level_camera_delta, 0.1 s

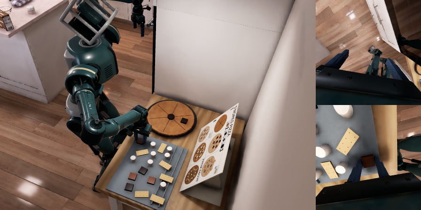R -60 1150 907, -1 100 0, -93 -1 38, 39. L -102 912 1639, 1 100 0, 45 0 -89, 110. Base. Camera 1176, 2 70 71, 100 -3 0

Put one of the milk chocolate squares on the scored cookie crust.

R500503500500500500497 L500500500 B500500500
